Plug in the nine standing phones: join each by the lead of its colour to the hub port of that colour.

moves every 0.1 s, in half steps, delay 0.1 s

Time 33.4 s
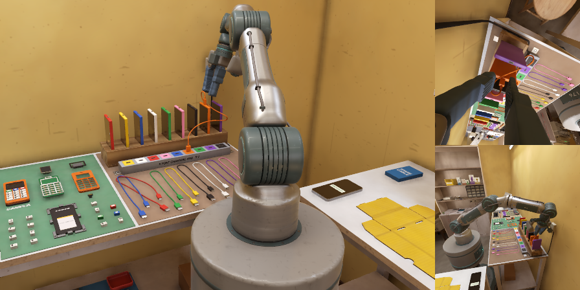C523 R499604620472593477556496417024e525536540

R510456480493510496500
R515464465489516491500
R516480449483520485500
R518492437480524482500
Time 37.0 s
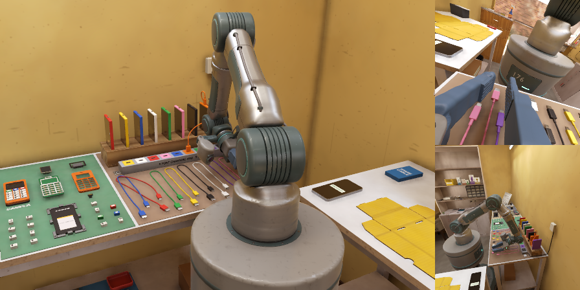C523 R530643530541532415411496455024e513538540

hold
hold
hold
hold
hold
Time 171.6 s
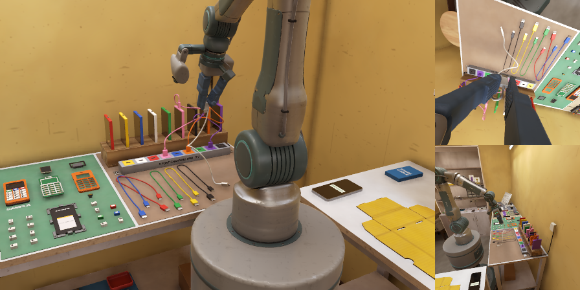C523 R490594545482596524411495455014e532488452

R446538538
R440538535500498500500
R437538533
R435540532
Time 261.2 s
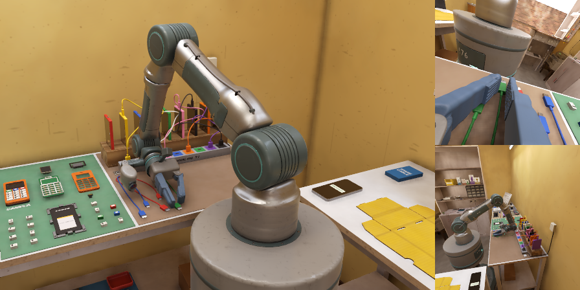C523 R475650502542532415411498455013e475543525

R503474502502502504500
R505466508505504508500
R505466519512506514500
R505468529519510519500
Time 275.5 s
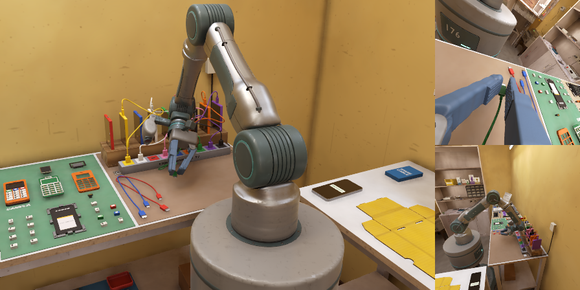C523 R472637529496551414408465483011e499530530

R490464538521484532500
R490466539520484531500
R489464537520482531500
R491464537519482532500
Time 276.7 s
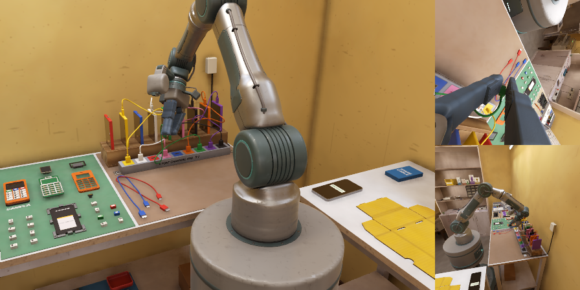C523 R464616554485578439459439432011e505516519

R495470548522476525500
R496472553523476525500
R498474554523476524500
R498474553524476522500
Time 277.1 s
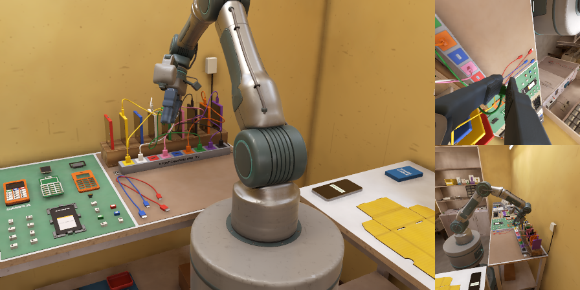C523 R463611565481584449482446418011e507515518

R498474554524474521500
R499474555525474519500
R499474555523474519500
R497474553524474520500
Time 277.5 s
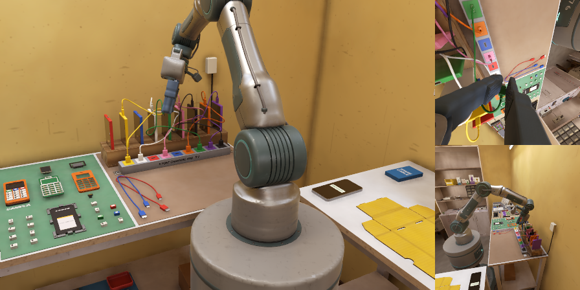C523 R462606576477588459505459409011e508515519

R497472552525472519500
R499472554524472516500
R500478554525472514500
R499486554524472513500
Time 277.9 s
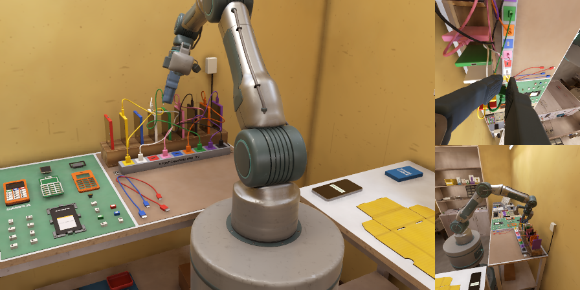C523 R462602588474591469527476407011e509516521

R498498551522472513500
R499512548518472511500
R499524544514472509500
R500526541514474508500
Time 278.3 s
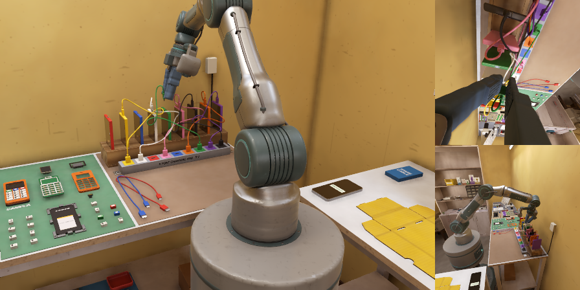C523 R461604598472593476547491412011e508521526

R501522530510482507500
R502512517507488504500
R501504506503494502500
hold
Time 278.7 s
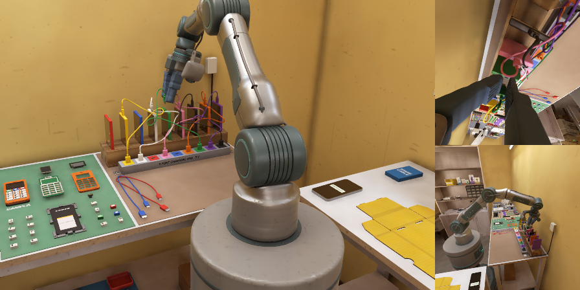C523 R461607603471593477556497417011e508525529

hold
hold
hold
R506506494503504499495
R511514491504506498500
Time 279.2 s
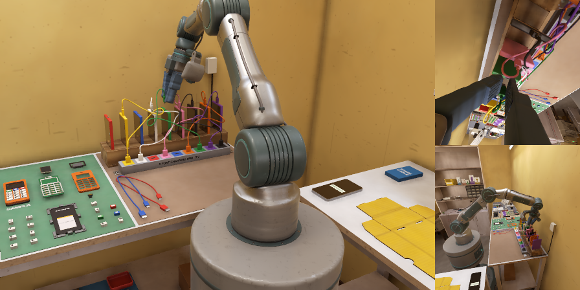C523 R461608603471593478555498417010e508524528

R509516489502504497500
R505514496
R501512498
R501510498
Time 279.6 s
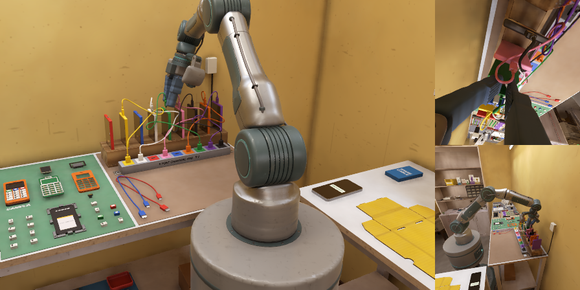C523 R462611602472594479554497416010e508523528

R502506497
R502506497
hold
hold
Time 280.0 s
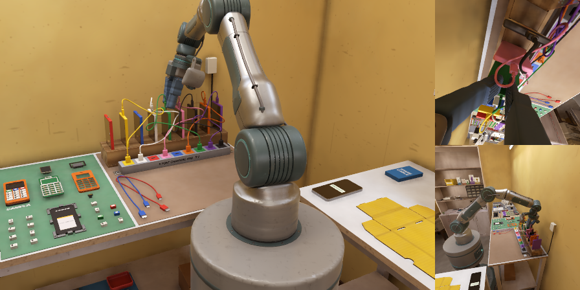C523 R462612602472594480554498416010e508523528

hold
R500506496502500497500
R498510496503500495500
R498516496503500495500
R500522496
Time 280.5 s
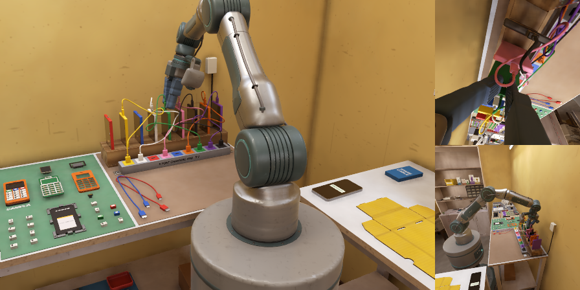C523 R462613602473594481554499416010e508523528

R502522497
R502520497
R502506497497500501500
R503498499496500502500
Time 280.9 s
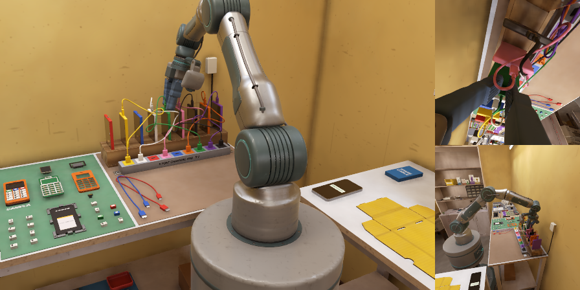C523 R462614602472594481554499416010e508523528

R503496499
hold
hold
hold
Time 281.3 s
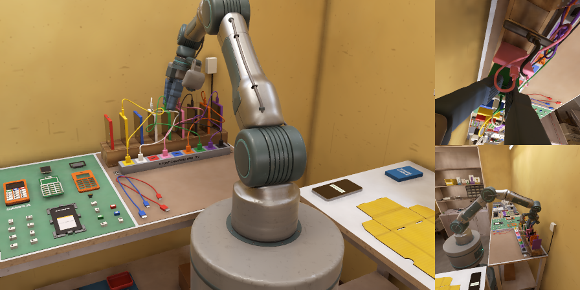C523 R462614602472594480554498416010e508524528

R502496497
R502496497500500500513
hold
hold
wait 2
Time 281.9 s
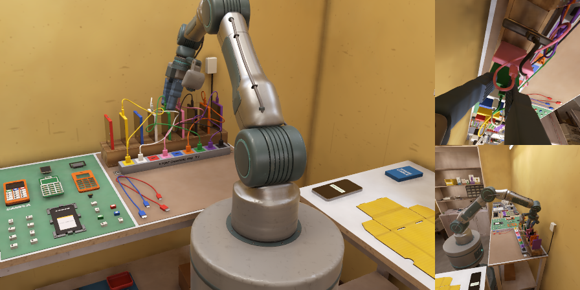C523 R462614602472594480554498416023e508523528

hold
R504490500
R509478501
R514466504
R516458505
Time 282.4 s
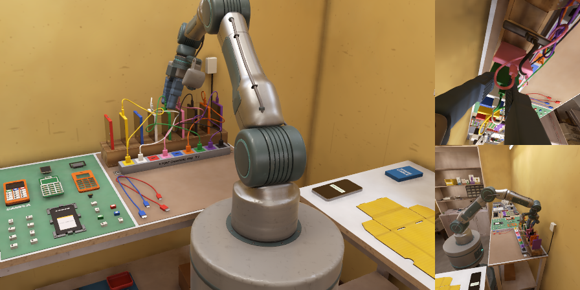C523 R463611602472594480554498416023e509523528

R514464504
hold
hold
hold
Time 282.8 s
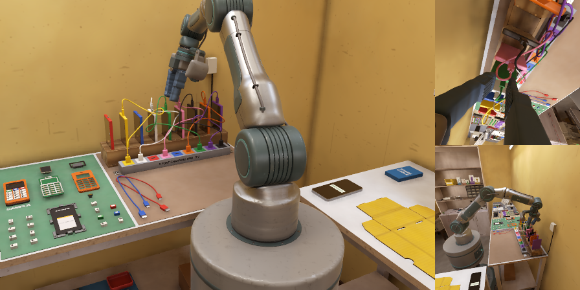C523 R465606603472594480554498416023e510522527

hold
hold
R502484497
R504472498
R504458490497504498500
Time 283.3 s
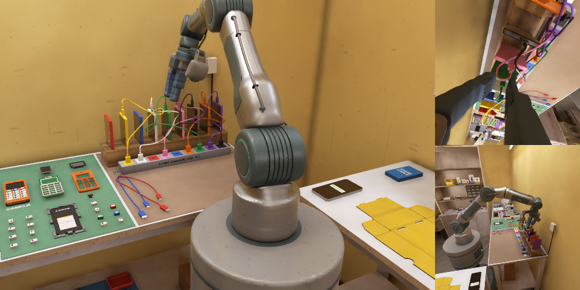C523 R465605603472594480554498416023e510522527

R505456477492510497500
R500466458487518494500
R500480440483524490500
R496492428480526487500
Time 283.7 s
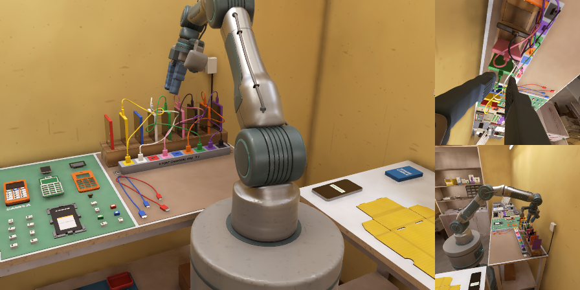C523 R465598598473593476546491412023e510517523

R496496424478528486500
R495498421478528483500
R496498422478528483500
R495500423479528483500
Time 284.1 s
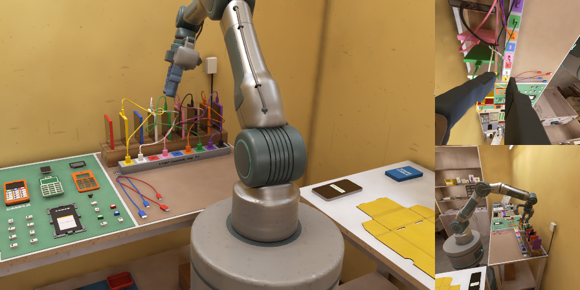C523 R464597583478592468526474407023e509512516

R496502424479528482500
R497506427480526480500
R499512430481526479500
R497522436480524478500
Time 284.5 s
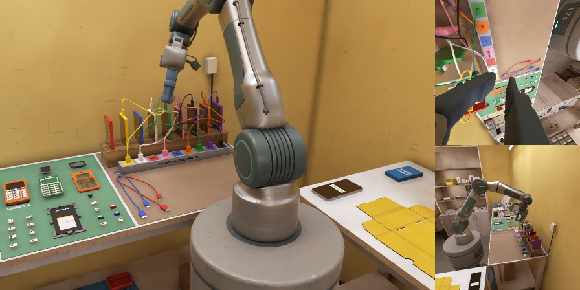C523 R463599568483589459503458409023e508508511

R498530440478524477500
R500538446479524476500
R499540445480524475500
R499538445481522475500
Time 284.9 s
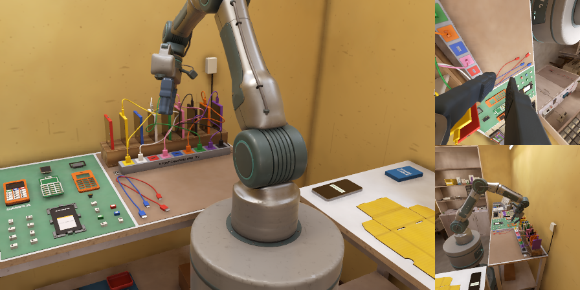C523 R462606556489585449480447417023e505510512

R498538445481522474500
R499538446481520472500
R499538446482520470500
R501540446483518470500
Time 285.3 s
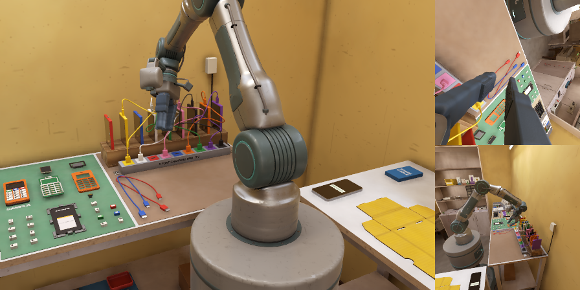C523 R461614545496579439458443430023e500513514

R501540445483518470500
R500538445486518469500
R498538445486516467500
R499538446487516466500
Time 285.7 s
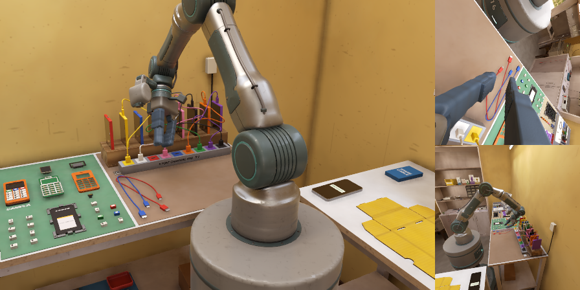C523 R461622535505571430437448443023e495517516

R500540447487514466500
R501538448489514467500
R500538450491512465500
R501542453492512464500
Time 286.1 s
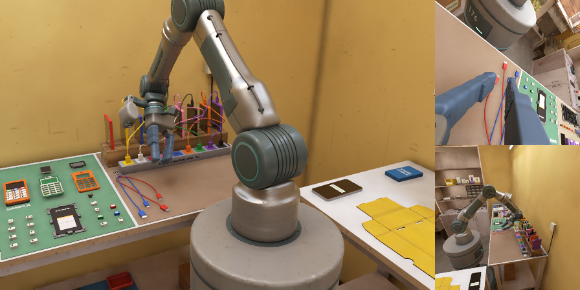C523 R461631524514562423420461454023e488524518

R501544456491512463500
R501544462494512466500
R501540467494510469500
R501532477497506476500
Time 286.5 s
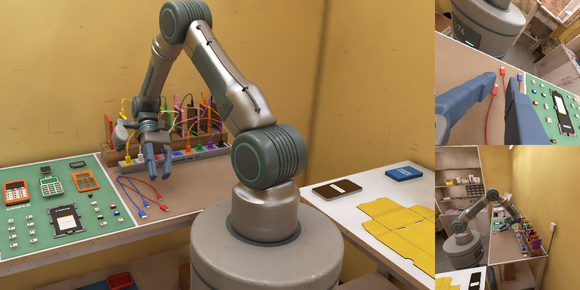C523 R460640516522553418409481462023e481532522

R502520484498504486500
R503508492
R502500497501500498500
hold
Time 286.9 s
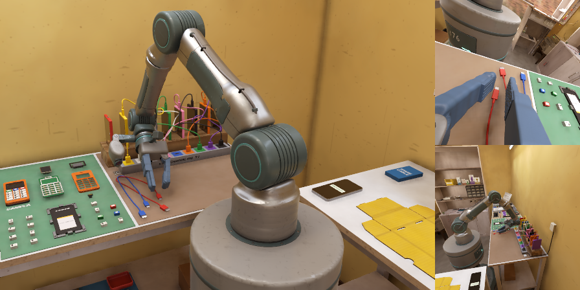C523 R460644513525550417407489465023e479535522

R501498498500500500500
hold
R505504499497498498495
R511516502490494494500
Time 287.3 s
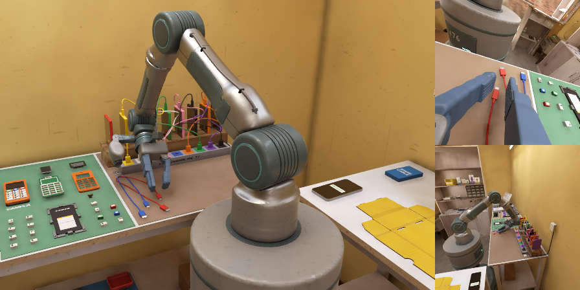C523 R460644513526550417407489465023e478536523

R512524503488494493500
R508524503
R506516499
R504512498
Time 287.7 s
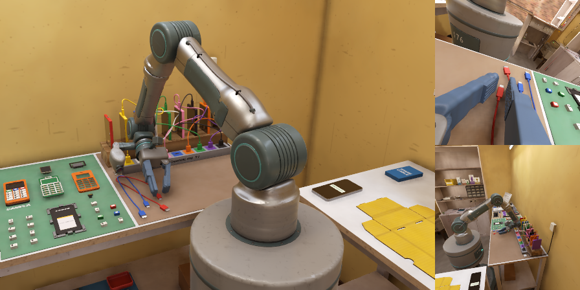C523 R462649514530543415408491463018e476543526

R502508497
hold
R501502498
hold
hold
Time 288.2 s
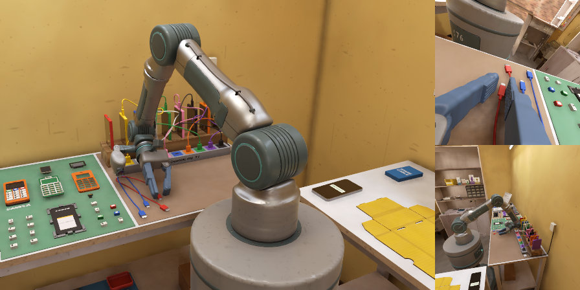C523 R462650514530543415408491463018e476544526

R501502498502500501491
hold
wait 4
R501496498
R501490498
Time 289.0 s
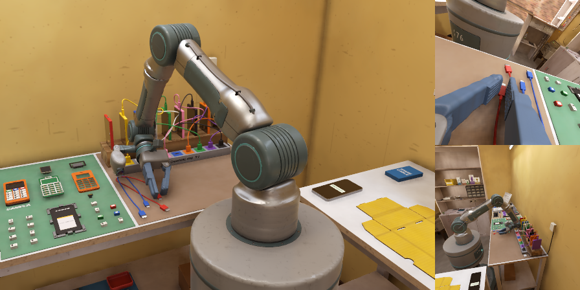C523 R462650514530543415408490463011e476544526

R497474493
R493460488502498501500
R481454478502494501500
R469458467502492501500
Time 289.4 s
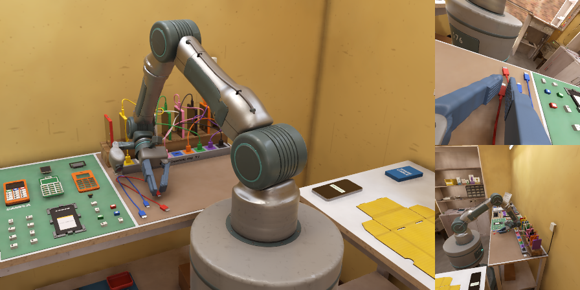C523 R461645513531544416408490462011e476539523

R460474459500490500500
R461490458500488500500
R467508464498490499500
R478520473498494499500
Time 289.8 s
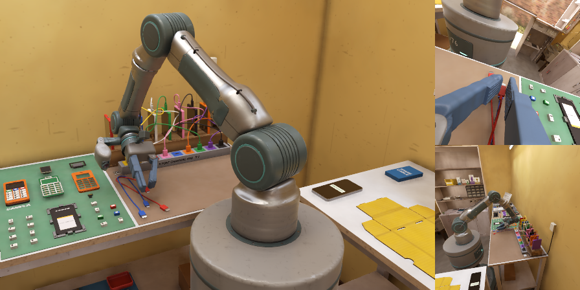C523 R453641505537545419411491454011e469538516

R490526484
R498526493498498499500
R504524498
R506520499
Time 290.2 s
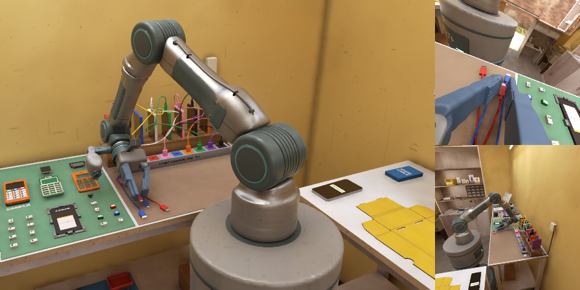C523 R451646502540543419413491452011e466543516

R506512499
R503506500
hold
hold
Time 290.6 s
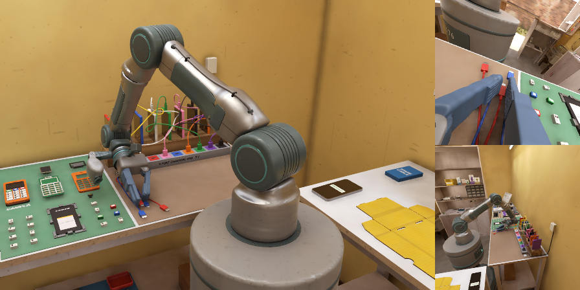C523 R451649503540543419412491452011e466544517

hold
hold
hold
R501500498500500503509
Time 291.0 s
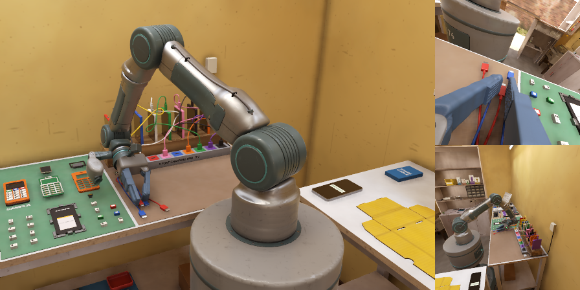C523 R451649503540543419412491452011e466544517

hold
hold
hold
hold
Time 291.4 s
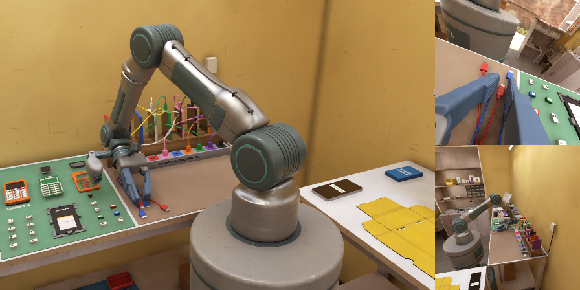C523 R450649503539543419413491452018e466544517

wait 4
R503498497
R503492497
R503482497
R503478497
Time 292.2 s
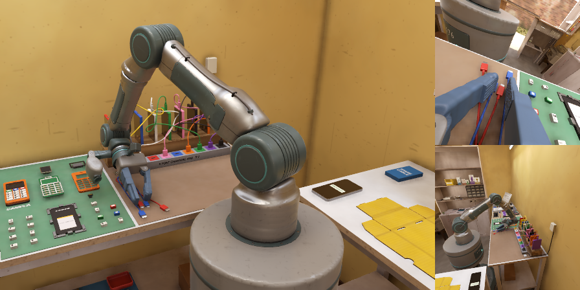C523 R451648503539543419413491452020e466543516

hold
hold
hold
R502494488498502496504
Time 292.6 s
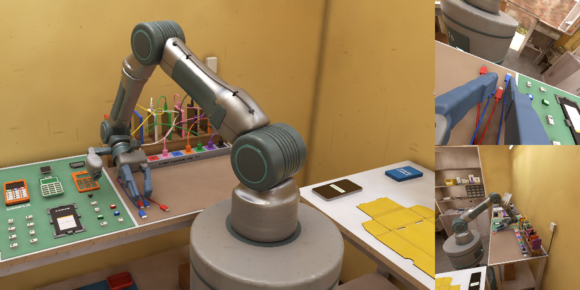C523 R450646502539544419413490452020e466541516

R503492477495502493500
R507490459493502489500
R510488452491502485500
R508490456492502487500
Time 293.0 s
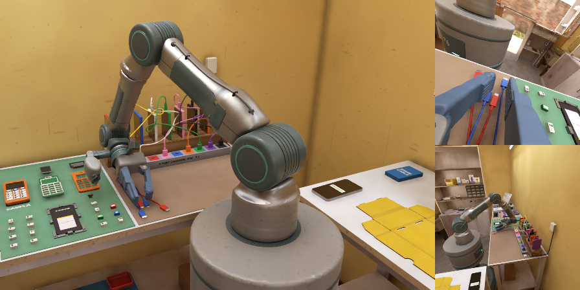C523 R451644496541537417411495454024e465542514

R506492467494502491500
R504494483496502495500
hold
R503498499
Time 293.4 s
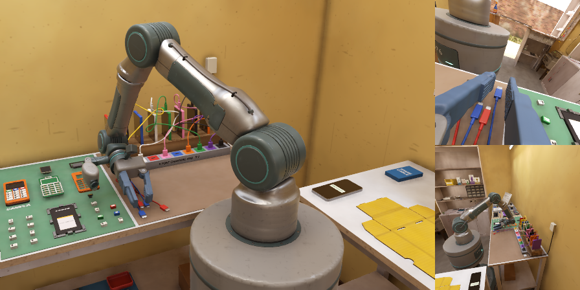C523 R452644492542533415411498455024e464542513

hold
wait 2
R503510495500498500497
R506522494500496500500
R506526494
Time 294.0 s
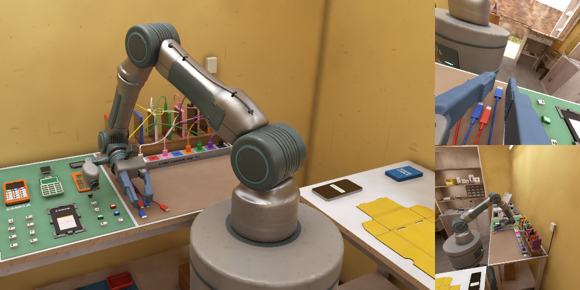C523 R452645491542532415411498455022e462544514

R504520498
R502516497
R501512498
hold
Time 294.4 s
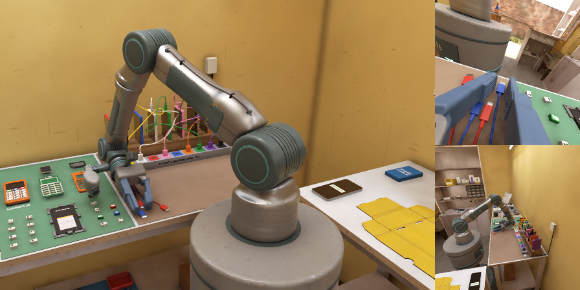C523 R452650491543532416411498454021e461547514

R503500499
hold
hold
R503500499502500501479
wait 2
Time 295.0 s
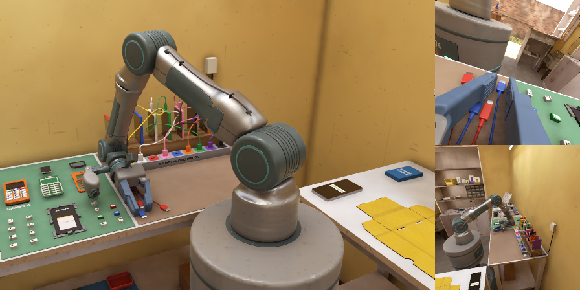C523 R452650491543532416411497454018e461547514

hold
hold
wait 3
R503494499
R503486499
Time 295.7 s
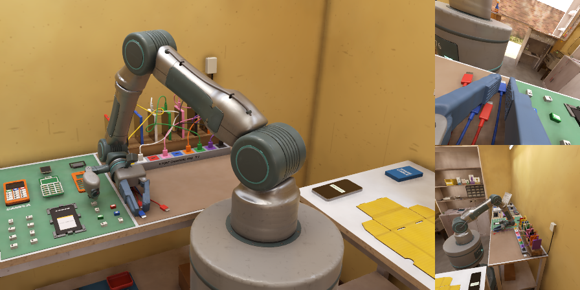C523 R452650491543533416411497454014e461547514

R502472504503502502500
R504464509506504506500
R507464523513506513500
R511468532519506519500
